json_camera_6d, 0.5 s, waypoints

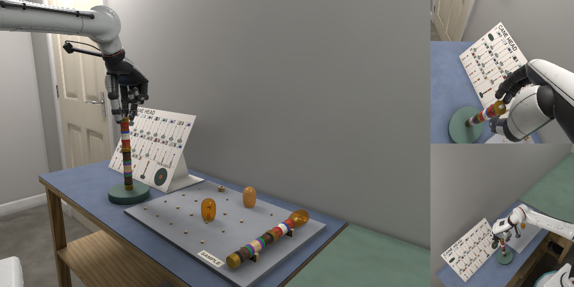R -298 -90 978, 0 98 22, 16 -22 96, 41, tips 21 35 176, 34 98 178, 9 98 178, -14 57 94, -30 56 84. Base. Camera 429, 0 -97 -24
{"arm": {"position": [-0.298, -0.090, 0.978], "rotation": [-0.987, -0.037, 0.156, 0.160, -0.216, 0.963], "gripper": 0.041, "thumb": [0.021, 0.035, 0.176], "index": [0.034, 0.098, 0.178], "middle": [0.009, 0.098, 0.178], "ring": [-0.014, 0.057, 0.094], "little": [-0.030, 0.056, 0.084]}, "base": [0.000, 0.000, 0.000]}

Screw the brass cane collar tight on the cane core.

{"arm": {"position": [-0.297, -0.090, 0.979], "rotation": [-0.877, 0.101, -0.470, -0.480, -0.201, 0.854], "gripper": 0.041, "thumb": [0.022, 0.035, 0.176], "index": [0.034, 0.098, 0.178], "middle": [0.009, 0.098, 0.178], "ring": [-0.014, 0.057, 0.094], "little": [-0.030, 0.056, 0.084]}, "base": [0.000, 0.000, 0.000]}
